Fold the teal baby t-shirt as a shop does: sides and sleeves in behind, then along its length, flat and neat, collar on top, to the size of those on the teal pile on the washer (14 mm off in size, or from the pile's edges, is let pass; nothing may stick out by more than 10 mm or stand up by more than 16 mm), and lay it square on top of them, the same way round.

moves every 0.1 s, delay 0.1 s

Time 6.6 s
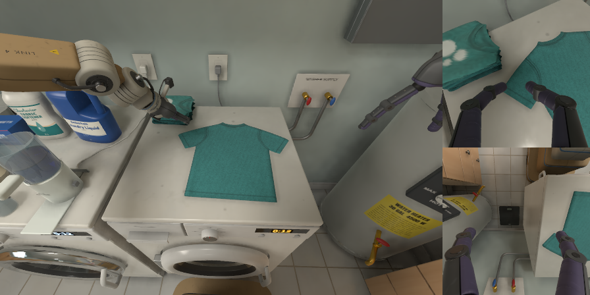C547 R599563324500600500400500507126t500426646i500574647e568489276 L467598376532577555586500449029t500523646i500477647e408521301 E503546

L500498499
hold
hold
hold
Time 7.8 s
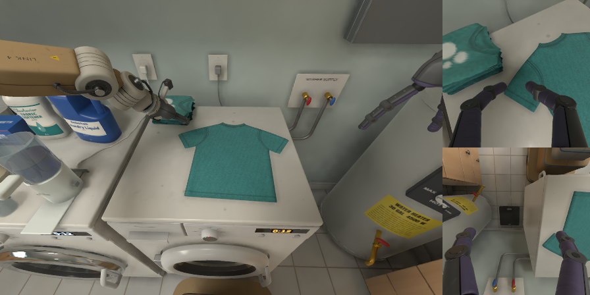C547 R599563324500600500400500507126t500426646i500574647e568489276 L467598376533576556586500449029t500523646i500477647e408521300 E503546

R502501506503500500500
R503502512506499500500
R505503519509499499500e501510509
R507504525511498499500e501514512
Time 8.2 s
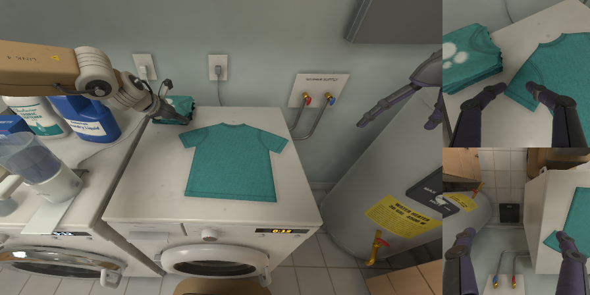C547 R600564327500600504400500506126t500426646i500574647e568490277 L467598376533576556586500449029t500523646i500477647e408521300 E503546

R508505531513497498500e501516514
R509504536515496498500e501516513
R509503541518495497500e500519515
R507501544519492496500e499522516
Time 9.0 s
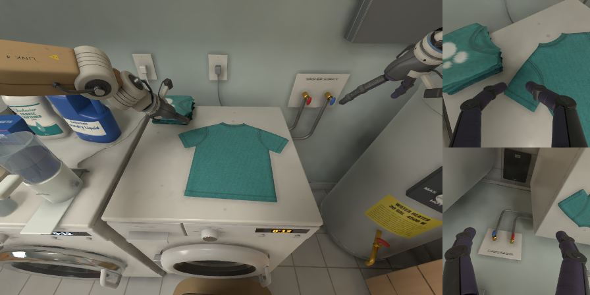C547 R606566363502587550401510487126t500426646i500574647e568508290 L467597376533576556586500449029t500523646i500477647e407521300 E503546

R474500546522477495500e498534515
R464502540521474496500e497537514
R455506532520471497500e497538512
R452509523520468496500e498538510
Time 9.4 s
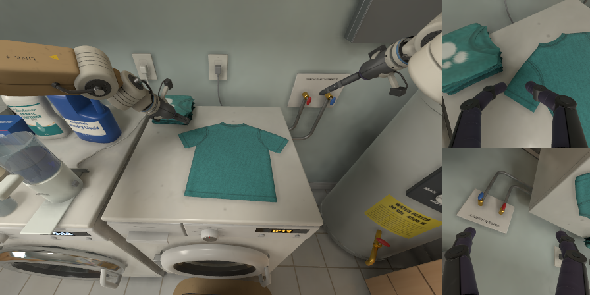C547 R596567381490572569410522463126t500426646i500574647e567518294 L467597376533576555586500449029t500523646i500477647e407521300 E503546

R461511514522465490500e500540508
R483507505527462479500e507540507
R507500497532462467500e511538506
R519495491534463459500e514535502
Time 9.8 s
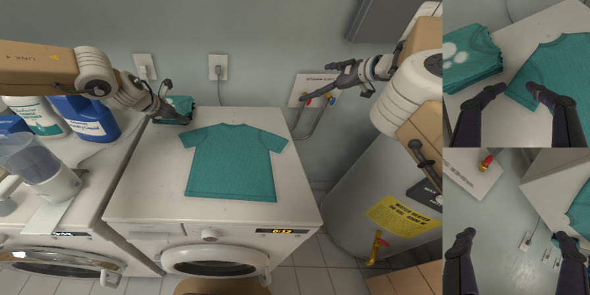C547 R581570388464555576442550436126t500426646i500574647e567533297 L467597376533576556586500449029t500523646i500477647e408521300 E503546

R520493486534464455500e513533501
R520495482529468454500
R522496481523475454500
R523494483517482455500
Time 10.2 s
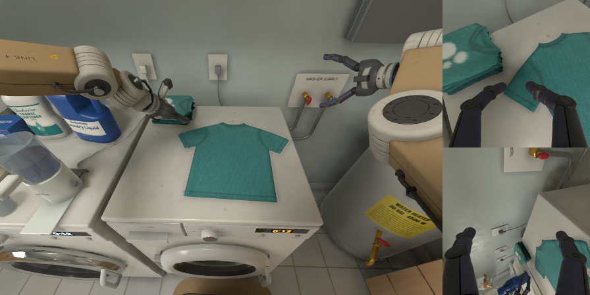C547 R588568384456547577517588456126t500426646i500574647e572546297 L467597376533576556586500449029t500523646i500477647e407520300 E503546

R518492486512488460500
R510491488509489463500
R502490490508488464500e501515496
R494491491507486468500e500512497
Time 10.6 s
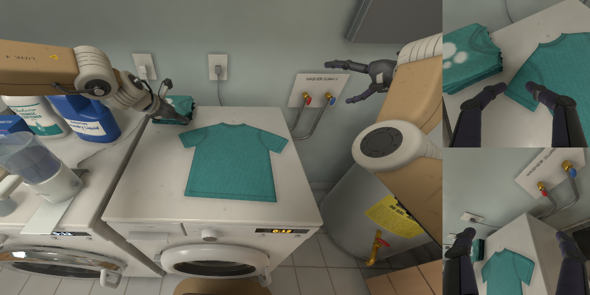C547 R596567379471556578573565481126t500426646i500574647e574558296 L467597376533576555586500449029t500523646i500477647e407521300 E503546

R488493492506486471500e499512497
R484496493505486475500e497511497
R483498493504487478500e497511497
R483499493503488481500e497510497
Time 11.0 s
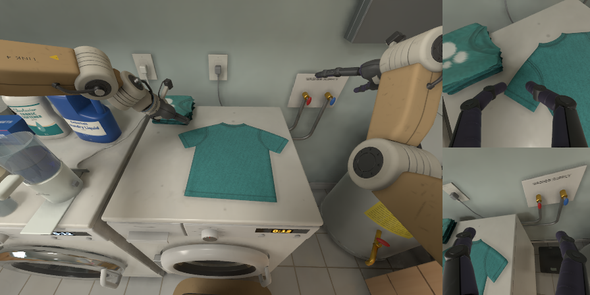C547 R591565377481561577597525504126t500426646i500574647e574566293 L467597376533576555586500449029t500523646i500477647e407521300 E503546

R485500494503490485500e497507497
R486499495502491488500
R489500495501493492500
R494499496501496495500
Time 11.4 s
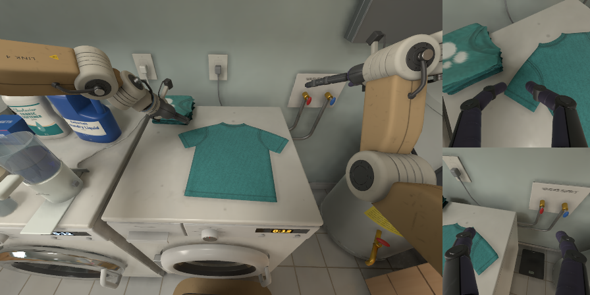C547 R585565375484562577598503519126t500426646i500574647e575569292 L467597376533576555586500449029t500523646i500477647e407520300 E503546

R498499497
hold
R500498498500500500500
R500498498
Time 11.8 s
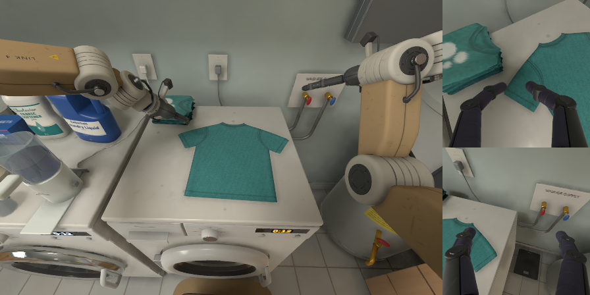C547 R584566375484562577598500521126t500426646i500574647e575569292 L467597376533576556586500449029t500523646i500477647e407521300 E503546

R499498497t500503500i500497500
R491501493500499500500t500512500i500488500 L500499499
R482504488499497500500t500512500e496513494 L500501499
R477506484499497500500t500510499i500490499e495519491 L500502498
R475506483499497500500t500507500i500490500 L500502498
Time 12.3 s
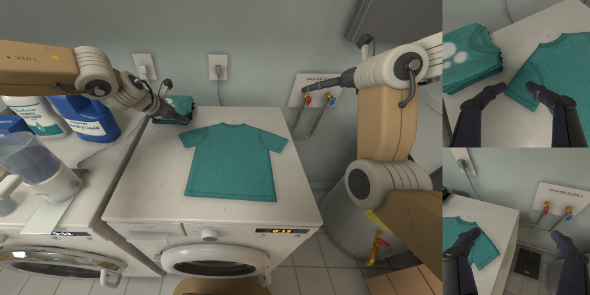C547 R579567372482563576597500523108t500438646i500562647e575575289 L467598376533576555586500449029t500523646i500477647e408521300 E503546

R475507484499496500500t500505500i500489500 L500502499
R476507485499496500500t500505500i500488500 L500502499
R475507484499496500500t500506500i500489500 L500502499
R475507484499496500500t500507500i500488500 L500502498
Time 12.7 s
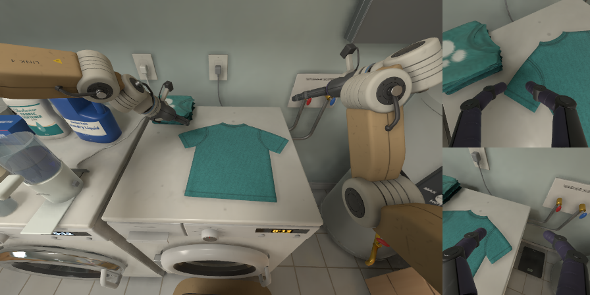C547 R568571366479564574596499527087t500445646i500549647e575581286 L467600376533576555586500449029t500523646i500477647e408522301 E503546

R475508484499496500500t500508500i500488500 L500502499
R476508484499496500500t500508500i500488500 L500502499
R476508484499496500500t500508500i500488500 L500501499
R475508484498496500500t500508500i500488500 L500501499
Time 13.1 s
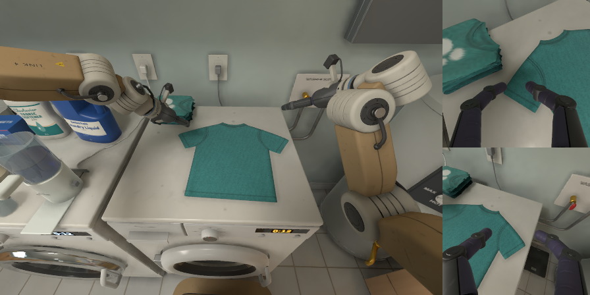C547 R558575360476565572595499532063t500455646i500535647e576585283 L467601376533576555586500449029t500523646i500477647e408523301 E503546

R475508485498496500500t500509500i500488500 L500501499
R476508485499496499500t500512500i500494500 L500502499
R476508485499496500500t500512500i500495500 L500502498
R476508484499496500500t500512500 L500502498
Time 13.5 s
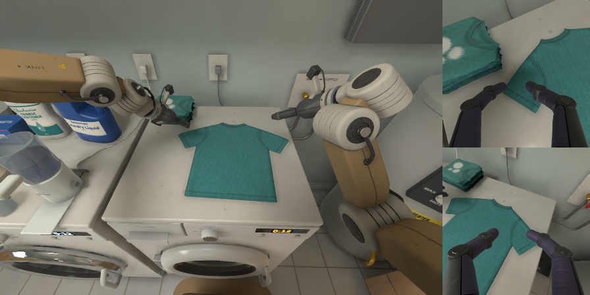C547 R547579355473567569593499537039t500468646i500523647e575588280 L467602377533576555586500449029t500523646i500477647e408524301 E503546

R475509484499496500500t500504499i500491498 L500502499
R476509484499497500500t500503500i500499500 L500502499
R476509485499497500500t500506499i500493498 L501502499
R476509485499496500500t500502500i500503500 L501501498
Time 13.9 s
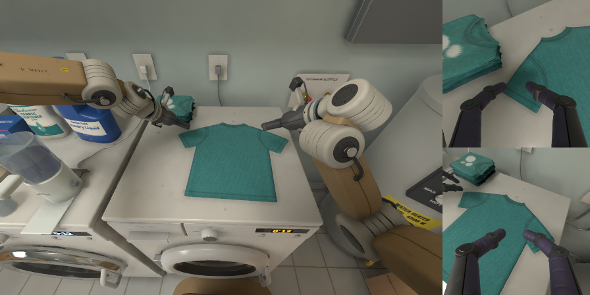C547 R537583349470568567591500541026t500476646i500518646e573591278 L467604377533576555586500449029t500523646i500477647e408525302 E503546

R476508484499496500500t500501500e494503497 L500501499
R477509484499496500500 L500501499
R477509485499496499500i500502501 L500502499
R476510484498496500500 L501502498
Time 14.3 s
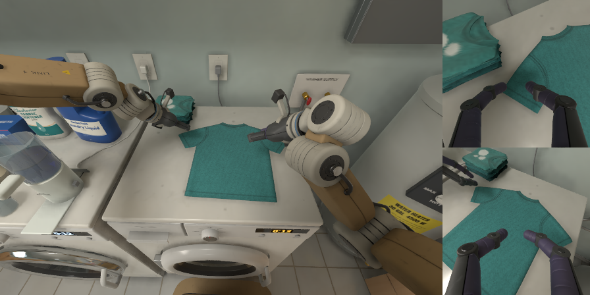C547 R527588343467569564589500546025t500478646i500520646e572593276 L467605377533576556586500449029t500523646i500477647e408526302 E503546

R476509484 L500502498
R477509484 L501502498
R477510484 L500502499
R477510485 L500502499
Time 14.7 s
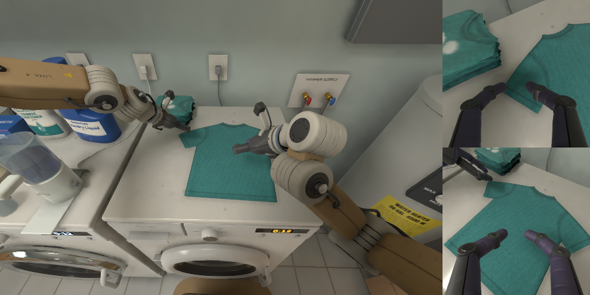C547 R517592338465570563588500548026t500478646i500521647e570594275 L467606377533576555586500449029t500523646i500477647e408526302 E503546

R477510485 L500502499
R477510484 L501501499
R477510483 L501501499
R477510484 L501501499
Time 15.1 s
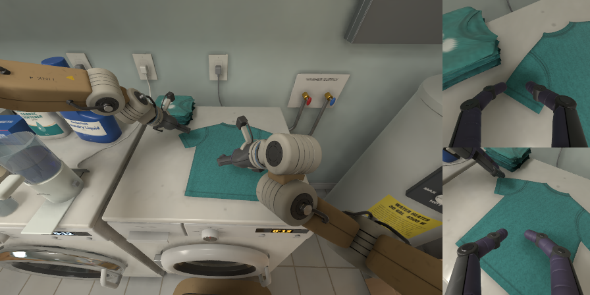C547 R508597332465570563588500548026t500478646i500521647e569595274 L467608377533576555586500449029t500523646i500477647e408527302 E503546

R477511484500499500500 L500502499
R477511484 L501502499
R477511483 L501502499
R478511484 L501502499
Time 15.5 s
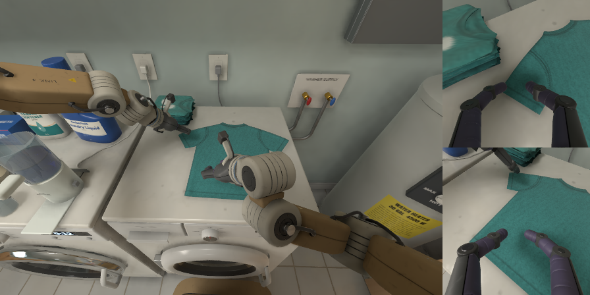C547 R496603326465570563587500549026t500478646i500521647e565595275 L467609377533576555586500449029t500523646i500477647e409528303 E503546

R477512484 L500502498
R477512484 L500502498
R478512484 L500501499
R478511484 L501501499
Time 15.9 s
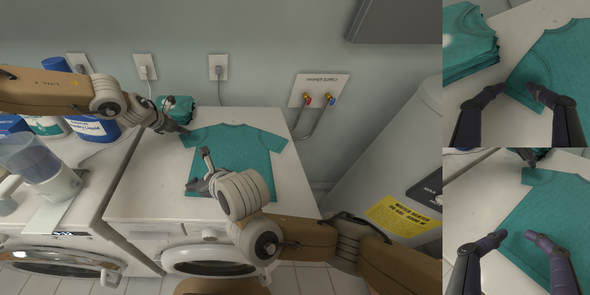C547 R486609320465570563587500549026t500478646i500521647e560594274 L466611377533576555586500449029t500523646i500477647e409529303 E503546

R485507488
hold
L501499499
hold
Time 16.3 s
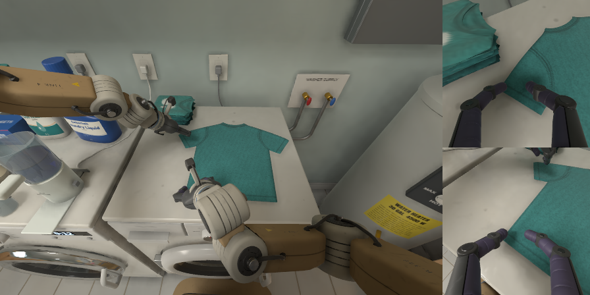C547 R481612317465570563587500549026t500478646i500521647e557595273 L467611377533576556586500449029t500523646i500477647e409530303 E503546

hold
hold
R501498498
R502497497
hold
